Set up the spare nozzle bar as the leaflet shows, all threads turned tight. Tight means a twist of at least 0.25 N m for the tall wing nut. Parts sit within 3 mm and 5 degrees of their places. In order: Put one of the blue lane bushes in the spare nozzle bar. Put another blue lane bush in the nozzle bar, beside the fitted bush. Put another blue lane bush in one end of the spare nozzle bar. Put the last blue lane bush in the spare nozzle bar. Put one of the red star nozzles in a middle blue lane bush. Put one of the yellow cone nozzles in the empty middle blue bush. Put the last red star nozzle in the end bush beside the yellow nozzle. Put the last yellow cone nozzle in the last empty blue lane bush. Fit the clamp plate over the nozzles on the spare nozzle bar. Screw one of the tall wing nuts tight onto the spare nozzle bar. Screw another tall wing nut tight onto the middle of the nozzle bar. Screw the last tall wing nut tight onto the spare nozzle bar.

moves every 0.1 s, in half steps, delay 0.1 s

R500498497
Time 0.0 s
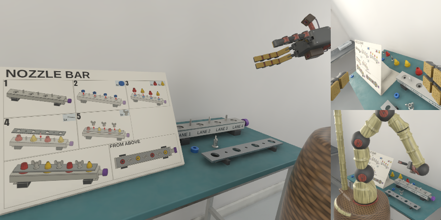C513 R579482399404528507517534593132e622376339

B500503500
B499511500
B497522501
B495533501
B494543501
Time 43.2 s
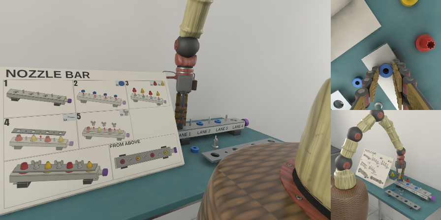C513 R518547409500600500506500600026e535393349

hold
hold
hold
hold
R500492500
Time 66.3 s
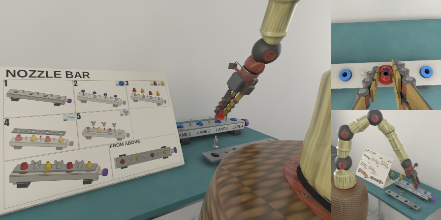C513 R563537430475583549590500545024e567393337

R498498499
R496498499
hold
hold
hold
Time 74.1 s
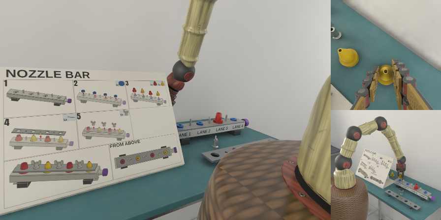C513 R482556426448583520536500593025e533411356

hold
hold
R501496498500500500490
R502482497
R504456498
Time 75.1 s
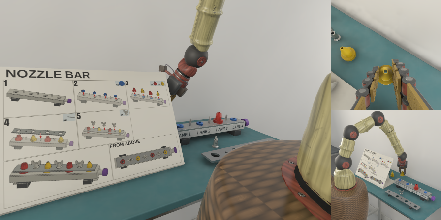C513 R495541427450583526547500588024e540400349

R610460493500532500500
R610460490498534499500
R611462486498534499500
R611472479500534497500
R609486472500536497500
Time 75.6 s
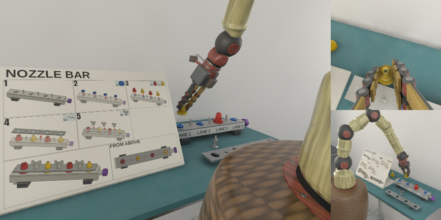C513 R527531424461582541572500569024e554389335

R588508473498532499500
R555530482498526499500
R526536490500516497500
R508520496
hold
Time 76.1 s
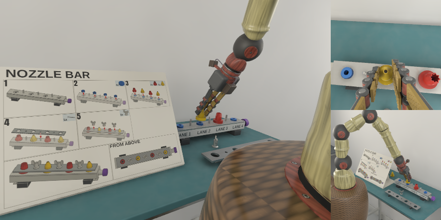C513 R540536420470583547584500554024e557391331

hold
hold
R500498497
R500500497
R498504499
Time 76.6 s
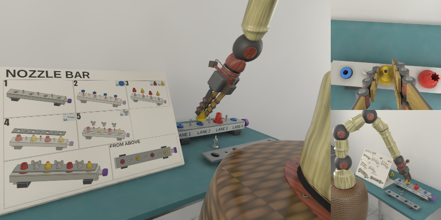C513 R540536420470583547584500554024e557391331

R498508499
R498512499
R500512497
R501510496
R500508497
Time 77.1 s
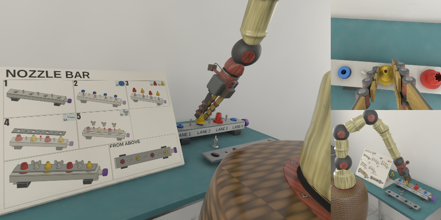C513 R540540420470583547584500554024e557393332

R500508497
R500508497
hold
R501502496
hold
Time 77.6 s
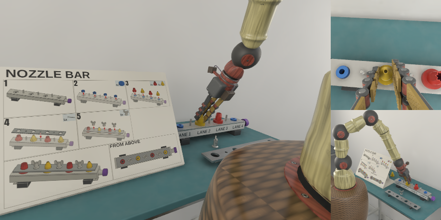C513 R540541420470583547584500554024e557395332

hold
R501502496500500500515
hold
hold
hold
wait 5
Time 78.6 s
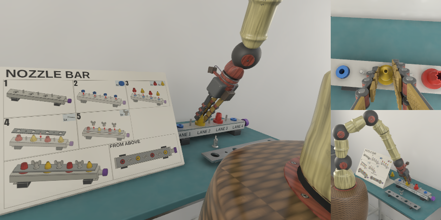C513 R540542420470583547584500554029e557395333

hold
hold
hold
R501484498
R501458498
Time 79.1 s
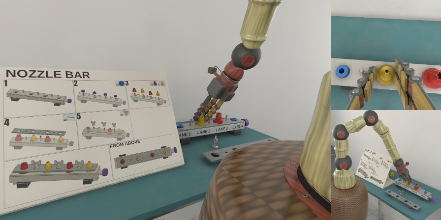C513 R540542420470583547584500554039e557395332

R483434505500494500500
R454426512500484500500
R425440520500472500500
R408464526502464501500
R398482529500460503500
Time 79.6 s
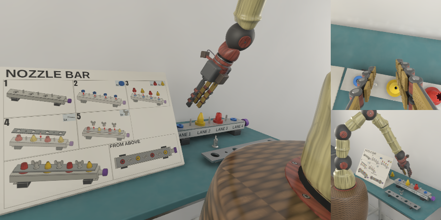C513 R527527424462583542573499568039e553386333

R393490525500460503500
R390492520500460503500
R386494515502462501500
R386498509502462501500
R384500502500464503500
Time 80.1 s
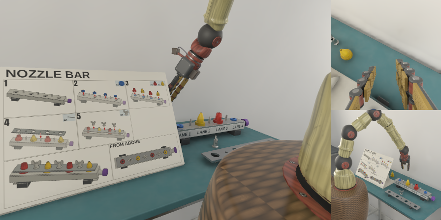C513 R501526429451583527549500587039e546389341

R384504495500466503500
R386504486502468504500
R389506476502472504500
R392508468500476503500
R393510461500478503500
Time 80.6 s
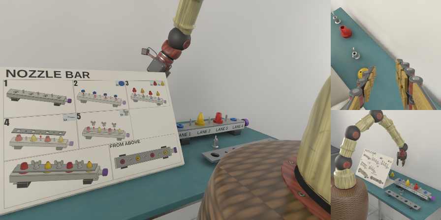C513 R468529425444582511520500598039e530396348

R395512455500480503500
R398512452500482503500
R400514449500484503500
R401516447500484503500
R404516447500484503500
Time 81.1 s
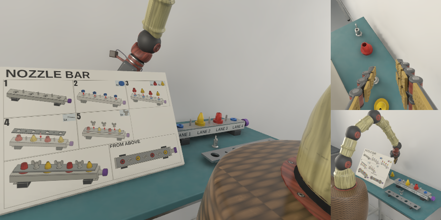C513 R444533414443582503505500600039e519400348

R406520448500484503500
R410528449500482503500
R428536456500482503500
R454542471500482503500
R478532485500486503500
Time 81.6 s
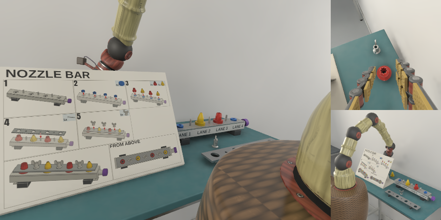C513 R421541402443582494490500599039e505407347

R497516495
hold
hold
R504496498500500500500
hold
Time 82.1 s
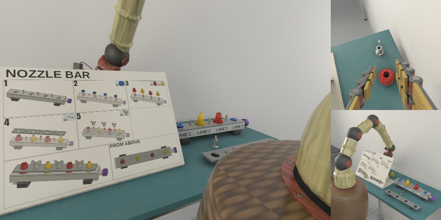C513 R419545401442581491485500599039e502411349

hold
R498518499
R494538498
R495552496
R498546499
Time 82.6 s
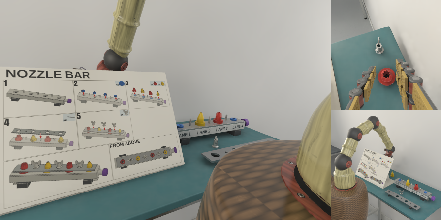C513 R418550401442581491485500599039e500415350

R504530498
hold
R504494498
hold
hold
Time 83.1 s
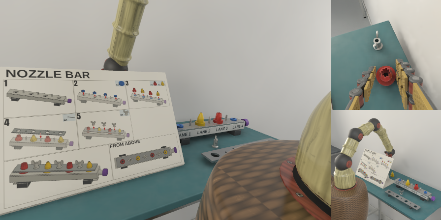C513 R418556401442581491485500599039e499419352

hold
R501496498500500500478
hold
hold
hold
hold
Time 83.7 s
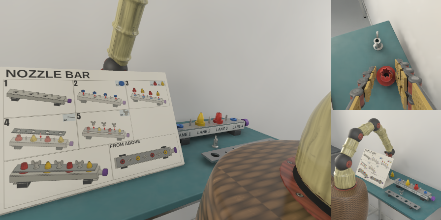C513 R418556401442581491485500599035e499419352

hold
hold
hold
hold
R504496498500500500490
